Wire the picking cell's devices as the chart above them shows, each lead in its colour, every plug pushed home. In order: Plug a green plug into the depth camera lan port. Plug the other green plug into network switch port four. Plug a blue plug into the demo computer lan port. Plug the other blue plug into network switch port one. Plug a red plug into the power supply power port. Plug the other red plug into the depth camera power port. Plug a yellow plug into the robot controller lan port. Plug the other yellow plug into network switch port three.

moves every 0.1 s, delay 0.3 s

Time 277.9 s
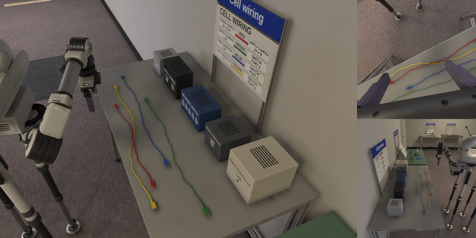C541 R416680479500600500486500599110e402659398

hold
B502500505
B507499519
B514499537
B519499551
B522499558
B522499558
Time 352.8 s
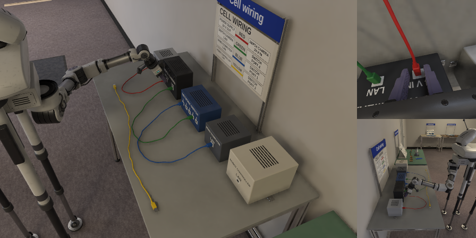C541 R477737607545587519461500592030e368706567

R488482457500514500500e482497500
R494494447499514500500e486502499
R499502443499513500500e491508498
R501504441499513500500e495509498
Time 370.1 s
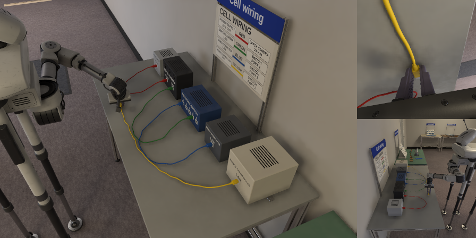C541 R419746563487587548403500474014e346670563

R527480488500517500500
R534492485500518500500
R537498484500518500500
R538499483500518500500e527501505
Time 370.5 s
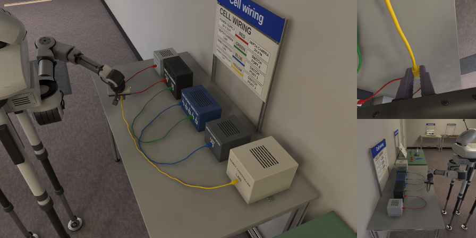C541 R426736560497586550400500493014e346663561

R537500483500519500500e526500503
R537500483500519500500e525502503
R537500483499518499500e525504502
R538500483499518499500e524504502
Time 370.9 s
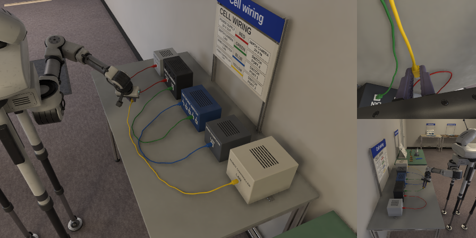C541 R444735552512586549403499525014e359664564

R537500484500518500500e524504501
R537499483500519500500e524504500
R537499483500519499500e523505499
R537499483500518499500e523505499
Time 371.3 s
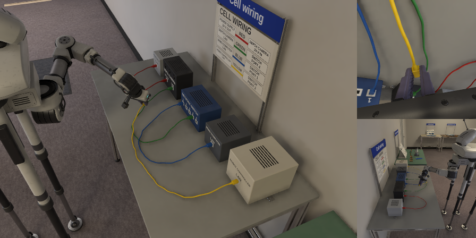C541 R459735546523587544412499547014e370665565

R537500483500518500500e523507499
R537500483500518500500e523506498
R537500484500519499500e521505497
R537501485500518499500e521507497
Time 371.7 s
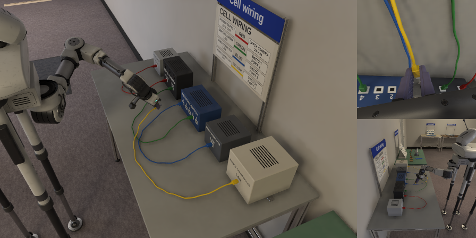C541 R476735539534587536428499570014e380668564

R536506490500516500500e520511498
R533512496500515500500e518513498
R525513501500511499500e512513499
R517511504500506499500e508509499
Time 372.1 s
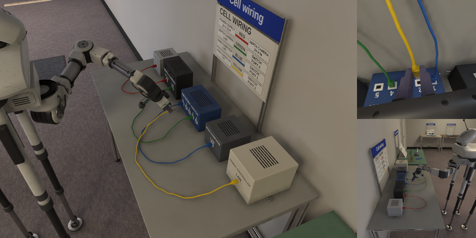C541 R492736533543587526449499586014e391671563

R508507503
hold
R500500500
hold
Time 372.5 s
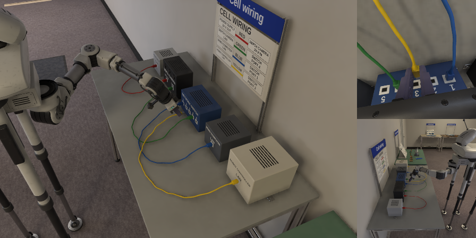C541 R500741534546586521459500591014e395675563

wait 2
R507497497500501499500
R513494494501501498500
R513496496
R509498501
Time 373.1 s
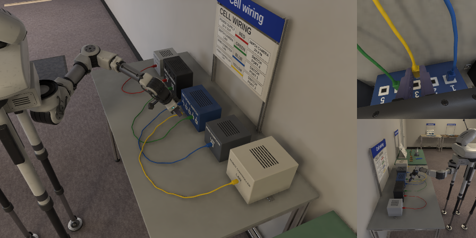C541 R500741534546586521459500591014e395675562

R507499503
R506500503
R507500503
R508500503
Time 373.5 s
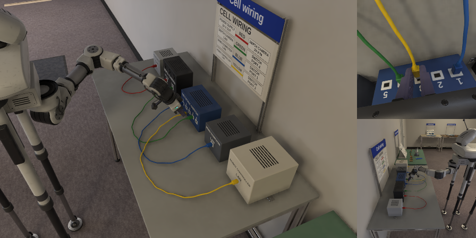C541 R505739533547586521460500592014e399675561

R510500504500500499500
R511500504
R509500504
hold
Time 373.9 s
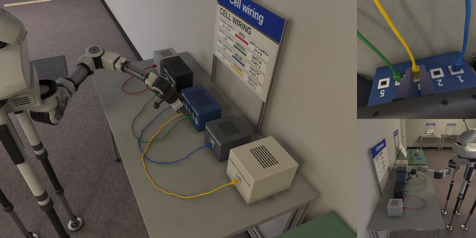C541 R508739534547586521460500592014e401676561

hold
R502500501e499497500
R500500500
hold
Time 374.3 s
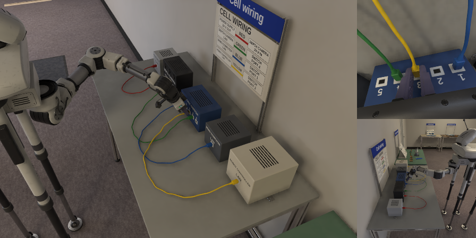C541 R509739534547586521460500592014e401677560

R500500500
hold
hold
R500500500500500500516
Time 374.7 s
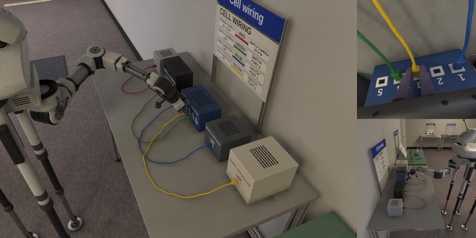C541 R509739534548585521460500592014e401676560

hold
hold
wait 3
R496494498
R490483495
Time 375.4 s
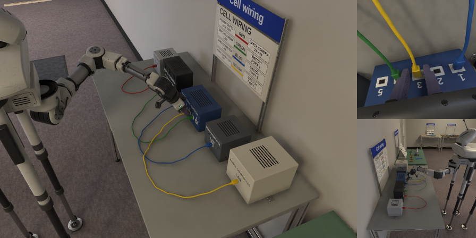C541 R509739534548585521460500592030e401676560

R482472492
R474465489e480477502
R468462487e476473501
R464462485e473475501
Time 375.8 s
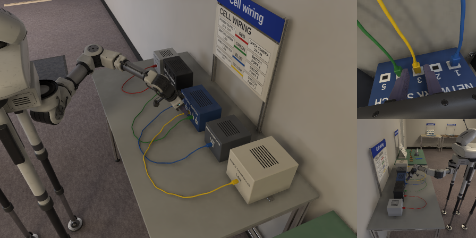C541 R505732532548585521460500592030e397672561

R463465484e473478500
R465468485e476491503
R470474487e482503505
R477481490
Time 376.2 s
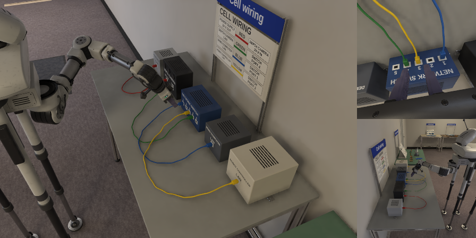C541 R488714525548585522460499592030e386661561

R486488494
R494494497
hold
hold
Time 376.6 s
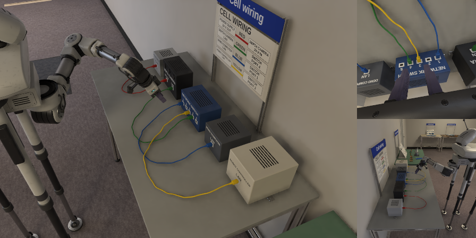C541 R480707521548585521460500592030e379661562

hold
hold
hold
hold
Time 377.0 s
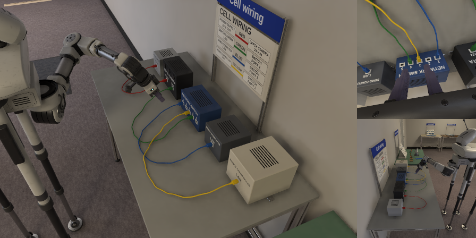C541 R479707521548585521460500592030e379661562

hold
hold
hold
hold
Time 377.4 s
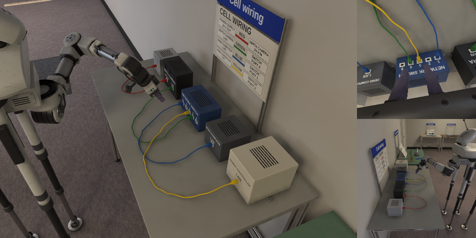C541 R479707521548585521460500592030e379661562

done
